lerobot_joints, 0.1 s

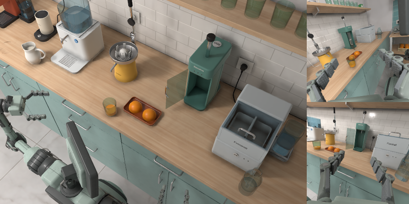R joints 6 40 94 141 -65 98 8, 278 -378 178, 93 37 -1, 37 -93 -7, 80. L joints 11 55 76 128 -47 90 2, 275 316 244, 62 -78 -7, -78 -62 -2, 116. Torso joints 241. Camera -139 -551 1416, 48 33 -81, 56 -83 0
{"right_j1.pos": 6.4, "right_j2.pos": 39.6, "right_j3.pos": 94.1, "right_j4.pos": 141.0, "right_j5.pos": -64.6, "right_j6.pos": 98.4, "right_j7.pos": 7.8, "right_grip.pos": 69, "left_j1.pos": 11.1, "left_j2.pos": 55.5, "left_j3.pos": 75.6, "left_j4.pos": 128.3, "left_j5.pos": -46.7, "left_j6.pos": 90.3, "left_j7.pos": 1.8, "left_grip.pos": 100, "t1.pos": 240.6}

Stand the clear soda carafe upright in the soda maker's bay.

{"right_j1.pos": 3.9, "right_j2.pos": 33.9, "right_j3.pos": 92.9, "right_j4.pos": 139.9, "right_j5.pos": -74.2, "right_j6.pos": 95.8, "right_j7.pos": -4.5, "right_grip.pos": 69, "left_j1.pos": 11.0, "left_j2.pos": 55.4, "left_j3.pos": 75.6, "left_j4.pos": 128.3, "left_j5.pos": -46.8, "left_j6.pos": 90.3, "left_j7.pos": 1.8, "left_grip.pos": 100, "t1.pos": 240.8}
